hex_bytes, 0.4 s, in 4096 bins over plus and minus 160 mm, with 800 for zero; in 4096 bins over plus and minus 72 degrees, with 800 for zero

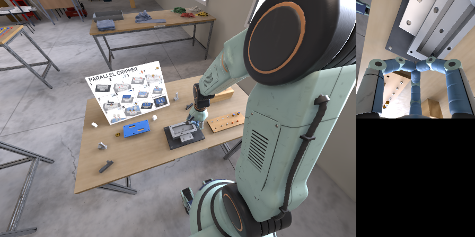R 106 583 377, 0 100 1, -32 0 95, 3, tips 0 -10 132, 8 5 132, -8 5 132. Base. Camera 658, 0 81 58, 100 0 0

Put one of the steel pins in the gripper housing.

B208CE867800800800FFF800800800800800800800800800800800800
